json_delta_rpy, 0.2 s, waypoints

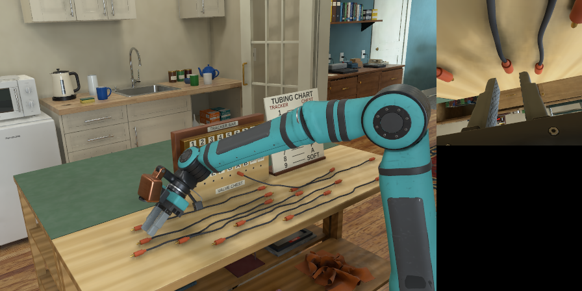R 687 -322 38, 66 35 -67, -47 88 0, 26. Base. Camera 610 638 568, -13 -95 -30, -99 14 -4

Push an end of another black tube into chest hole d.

{"arm": {"position": {"x": 10.7, "y": 6.6, "z": -19.7}, "rotation": {"roll": 0.0, "pitch": -0.1, "yaw": -0.4}}}
